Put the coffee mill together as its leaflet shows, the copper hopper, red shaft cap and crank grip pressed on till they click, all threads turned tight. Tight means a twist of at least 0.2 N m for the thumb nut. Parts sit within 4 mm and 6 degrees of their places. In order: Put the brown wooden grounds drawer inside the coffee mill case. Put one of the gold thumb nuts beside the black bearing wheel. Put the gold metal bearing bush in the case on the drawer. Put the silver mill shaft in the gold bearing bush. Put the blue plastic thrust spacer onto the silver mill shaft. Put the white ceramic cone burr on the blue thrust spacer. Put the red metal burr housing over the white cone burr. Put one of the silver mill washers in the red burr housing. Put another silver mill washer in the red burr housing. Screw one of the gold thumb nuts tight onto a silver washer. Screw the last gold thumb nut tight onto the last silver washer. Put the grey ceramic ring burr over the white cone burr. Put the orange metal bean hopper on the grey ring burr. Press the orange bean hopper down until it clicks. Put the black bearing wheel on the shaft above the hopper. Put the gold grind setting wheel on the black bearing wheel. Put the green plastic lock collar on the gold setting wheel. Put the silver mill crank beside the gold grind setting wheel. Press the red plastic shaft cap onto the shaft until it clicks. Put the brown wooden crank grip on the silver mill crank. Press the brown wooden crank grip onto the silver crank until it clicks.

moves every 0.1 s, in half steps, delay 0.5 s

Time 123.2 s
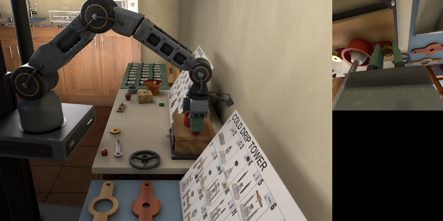C524 R531613462500600500503500400026e456524467

R520506491
R538504494
R536502504
R515500515
R467500515
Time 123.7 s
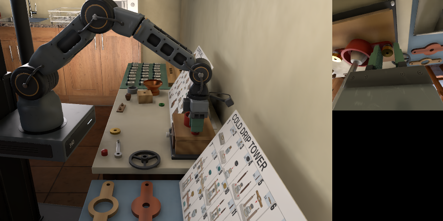C524 R531613461500600500504500400030e456524467

R424500507
R428500495
R467500485
R529500485
R576500493
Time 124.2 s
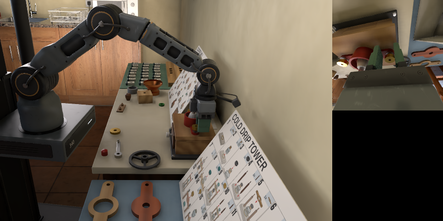C524 R536614463500600500504500400031e460529467

R572500505
R531500517
R469500515
R424500507
R428500495
